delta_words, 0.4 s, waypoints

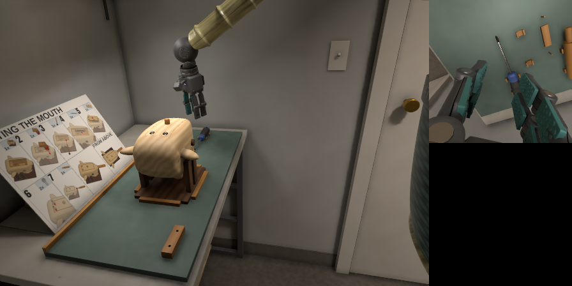R -87 333 1029, 7 99 12, -61 -5 79, 46. Base. Camera 1329, -2 42 91, 100 4 0

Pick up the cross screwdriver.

R right 14 down 58 away 95 tipaway 4 ccw 31 tipright 6 B500500501
